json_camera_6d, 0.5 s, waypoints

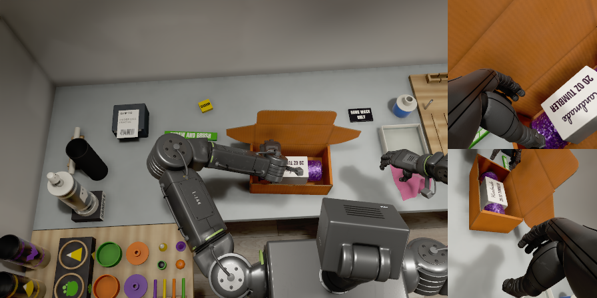R 503 71 1178, 4 42 91, -74 -60 31, 48, tips 12 9 105, 18 70 106, 3 70 105, -11 71 102, -23 72 92. L 160 34 1273, 5 41 91, -6 91 -41, 60, tips 13 -4 106, 17 -76 106, 3 -77 106, -11 -76 102, -23 -78 91. Base. Camera 2113, -5 -42 -91
{"right": {"position": [0.503, 0.071, 1.178], "rotation": [-0.672, 0.685, -0.282, -0.739, -0.597, 0.311], "gripper": 0.048, "thumb": [0.012, 0.009, 0.105], "index": [0.018, 0.070, 0.106], "middle": [0.003, 0.070, 0.105], "ring": [-0.011, 0.071, 0.102], "little": [-0.023, 0.072, 0.092]}, "left": {"position": [0.160, 0.034, 1.273], "rotation": [0.997, 0.035, -0.066, -0.059, 0.910, -0.410], "gripper": 0.060, "thumb": [0.013, -0.004, 0.106], "index": [0.017, -0.076, 0.106], "middle": [0.003, -0.077, 0.106], "ring": [-0.011, -0.076, 0.102], "little": [-0.023, -0.078, 0.091]}, "base": [0.000, 0.000, 0.000]}

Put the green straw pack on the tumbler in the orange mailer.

{"right": {"position": [0.503, 0.071, 1.178], "rotation": [-0.669, 0.687, -0.284, -0.742, -0.591, 0.317], "gripper": 0.048, "thumb": [0.012, 0.009, 0.105], "index": [0.018, 0.070, 0.106], "middle": [0.003, 0.070, 0.105], "ring": [-0.011, 0.071, 0.102], "little": [-0.023, 0.072, 0.092]}, "left": {"position": [0.021, 0.038, 1.268], "rotation": [0.998, 0.017, -0.061, -0.041, 0.907, -0.418], "gripper": 0.054, "thumb": [0.013, -0.009, 0.105], "index": [0.017, -0.072, 0.106], "middle": [0.003, -0.073, 0.105], "ring": [-0.011, -0.076, 0.102], "little": [-0.024, -0.077, 0.091]}, "base": [0.000, 0.000, 0.000]}
